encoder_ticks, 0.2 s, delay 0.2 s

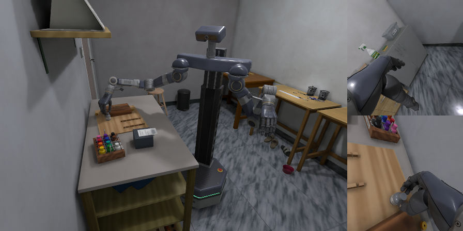R joints 86 67 -60 57 80 -74 -46, 434 -630 70, 0 0 -100, 100 9 0, 24, tips 15 27 124, 24 66 125, 6 65 125, -10 40 66, -21 40 59. L joints 99 37 -42 129 56 -99 -4, 341 418 172, 20 4 -98, -96 -17 -20, 96, tips 15 12 123, 21 -106 124, 4 -106 125, -13 -107 122, -28 -104 102. Torso joints 518. Base. Camera 1359 373 680, -81 -39 -44, -45 89 3
3025,2813,1370,2694,2954,1212,1528,24,15,27,124,24,66,125,6,65,125,-10,40,66,-21,40,59,3174,2472,1569,3510,2686,917,1997,96,15,12,123,21,-106,124,4,-106,125,-13,-107,122,-28,-104,102,518,0,0,2048

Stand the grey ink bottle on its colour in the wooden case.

3023,2811,1370,2692,2953,1214,1527,12,15,31,124,24,58,125,6,59,125,-10,40,66,-22,40,59,3174,2472,1569,3510,2686,917,1997,96,15,12,123,21,-106,124,4,-106,125,-13,-107,122,-28,-104,102,518,0,0,2048
